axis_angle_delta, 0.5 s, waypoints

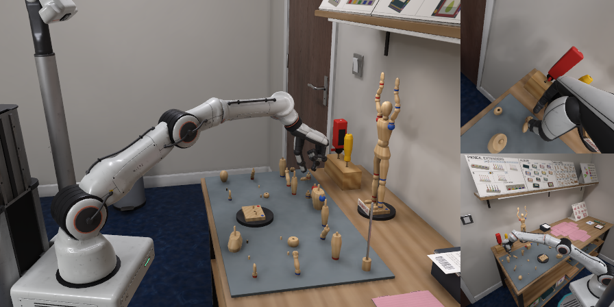R 658 626 59, 0 0 -100, 89 45 0, 7, tips 21 46 176, 22 87 178, 9 62 106, -14 57 94, -30 56 85. Camera 626 -925 697, -16 92 -35, 99 16 -3

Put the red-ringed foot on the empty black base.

position: 0.2 -0.1 -1.7; rotation: 0.46 -0.85 0.27 0.1; gripper: 0.8; thumb: 0.0 0.0 0.0; index: 0.0 0.1 0.0; middle: 0.0 0.0 0.0; ring: 0.0 0.0 0.0; little: 0.0 0.0 0.0
